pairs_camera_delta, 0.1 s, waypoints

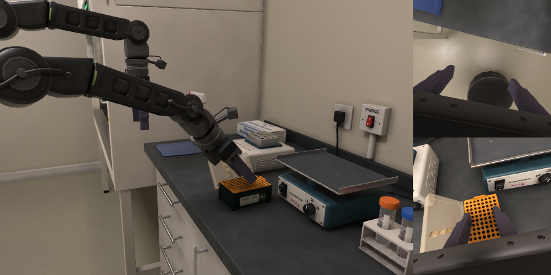R 106 100 868, 59 64 49, 44 25 -86, 44. L -205 -49 990, 0 96 27, 38 25 -89, 110. Camera 412, 0 -96 -27

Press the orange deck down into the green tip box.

R: position x=+0 y=+6 z=+2 | L: position x=+0 y=+0 z=+0 rotation rx=+0.1 ry=+0.0 rz=+0.0
